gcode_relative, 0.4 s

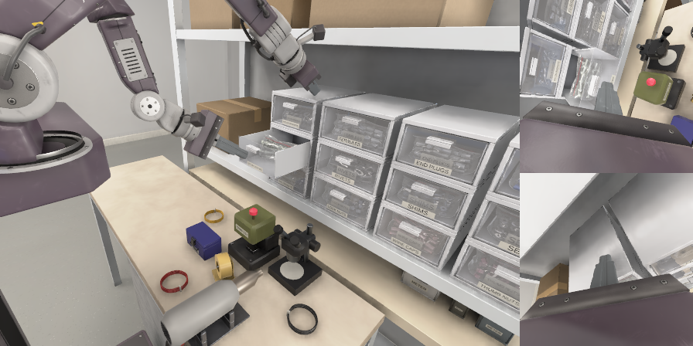R 698 -207 510, 84 16 -52, -10 -90 -42, 0. L 482 -155 352, 80 -26 -54, -57 -5 -82, 0. Camera 57 -697 628, 60 67 -44, 75 -66 3

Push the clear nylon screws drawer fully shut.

T1 G91 G1 X1.2 Y-0.4 Z-9.2 A0.0 B0.0 C0.0 S0.3
T2 G91 G1 X-0.4 Y-0.5 Z0.1 A0.2 B-0.5 C0.0 S0.1
